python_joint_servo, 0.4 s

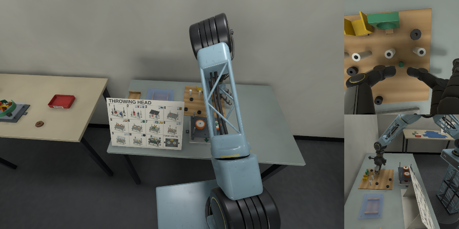R joints -5 55 -28 93 41 34 67, 793 -198 867, 13 -5 -99, -37 -93 0, 25, tips 0 -25 158, 30 125 157, 0 22 160, -30 122 159. Torso joints 569. Base. Camera 15 194 1714, 61 -7 -79, -12 -99 0
arm.servo_j([-0.082, 0.962, -0.497, 1.620, 0.712, 0.599, 1.173])
arm.gripper.move(0.025)
arm.move_thumb(0.000, -0.025, 0.158)
arm.move_index(0.030, 0.125, 0.157)
arm.move_middle(0.000, 0.022, 0.160)
arm.move_ring(-0.030, 0.122, 0.159)
torso.move(0.569)
base.move(0.000, 0.000, 0.000)

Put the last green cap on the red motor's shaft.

arm.servo_j([-0.079, 0.972, -0.490, 1.618, 0.720, 0.580, 1.171])
arm.move_middle(0.000, 0.023, 0.160)
arm.move_ring(-0.030, 0.125, 0.157)
